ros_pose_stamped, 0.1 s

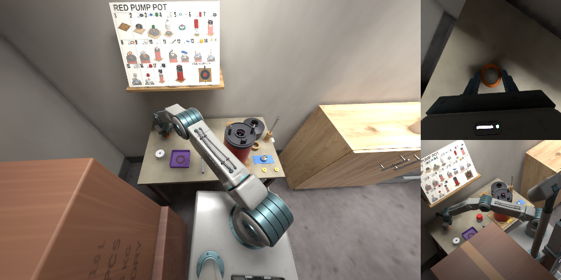R 606 488 729, 18 16 -97, 66 -75 0, 48. Base. Head 2 54. Camera -4 153 1512, 58 2 -81, 4 -100 0
pose: {position: {x: 0.6062, y: 0.4885, z: 0.7287}, orientation: {x: -0.929, y: -0.350, z: -0.114, w: 0.044}}
gripper: {position: 0.0476}
base: {forward: 0.0000, left: 0.0000, turn_left: 0.000}
head: {pan: 0.038, tilt: 0.948}

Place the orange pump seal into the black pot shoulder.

pose: {position: {x: 0.6053, y: 0.4887, z: 0.7344}, orientation: {x: -0.929, y: -0.350, z: -0.113, w: 0.044}}
gripper: {position: 0.0469}
